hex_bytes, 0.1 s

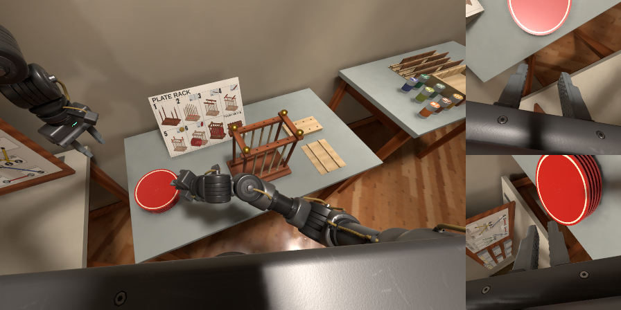R -195 595 276, -74 59 32, 54 80 -24, 13. L -412 447 330, 0 100 0, -38 1 -92, 40. Base. Head -4 56. Camera 1579, 0 83 56, 100 0 0

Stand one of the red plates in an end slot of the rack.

801878855800800800E0B800800800800800800A1D800800800800800
